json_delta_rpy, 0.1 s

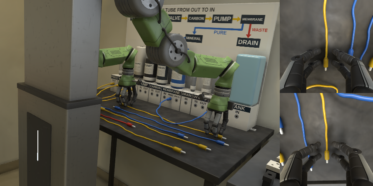R 408 -278 23, 0 2 -100, 100 -1 0, 28, tips 18 -22 147, 18 22 146, -18 22 147, -18 -22 147. L 409 211 23, 0 -3 -100, -100 -2 0, 28, tips 19 22 147, 18 -22 147, -18 -22 146, -18 22 146. Base. Camera -499 -633 351, 75 63 -21, 65 -75 9

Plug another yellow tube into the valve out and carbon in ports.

{"right": {"position": {"x": 0.2, "y": 0.6, "z": -1.7}, "grip": 0.21, "thumb": {"thumb_x": 0.0, "thumb_y": 1.4, "thumb_z": 0.0}, "index": {"index_x": 0.0, "index_y": -2.2, "index_z": 0.0}, "middle": {"middle_x": 0.0, "middle_y": -2.2, "middle_z": 0.2}, "ring": {"ring_x": 0.0, "ring_y": 2.1, "ring_z": 0.2}}, "left": {"position": {"x": 0.2, "y": 0.0, "z": -1.7}, "grip": 0.21, "thumb": {"thumb_x": 0.2, "thumb_y": -2.2, "thumb_z": 0.0}, "index": {"index_x": 0.0, "index_y": 0.9, "index_z": -0.1}, "middle": {"middle_x": 0.0, "middle_y": 1.6, "middle_z": -0.4}, "ring": {"ring_x": 0.0, "ring_y": -0.9, "ring_z": -0.1}}}
